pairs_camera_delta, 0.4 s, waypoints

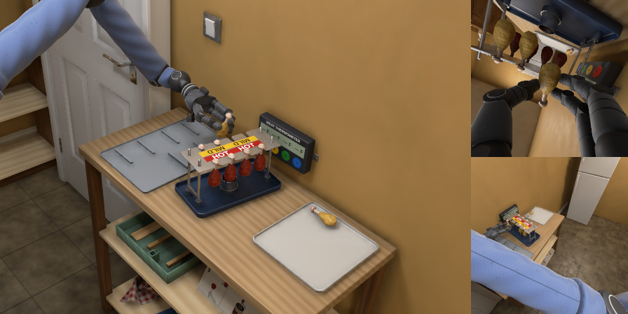R -38 -101 1756, 58 60 -55, 71 -6 70, 24, tips 0 -28 176, 15 26 178, -15 13 178. Base. Camera 1103, 6 -81 -58

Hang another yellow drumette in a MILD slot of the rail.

position x=-3 y=+41 z=+4 rotation rx=+4.7 ry=+8.2 rz=-1.6 grip=-15 thumb thumb_x=+0 thumb_y=+9 thumb_z=-2 index index_x=+0 index_y=-7 index_z=-2 middle middle_x=+0 middle_y=-6 middle_z=-2 | base forward=+0 left=+0 turn_left=+0.1
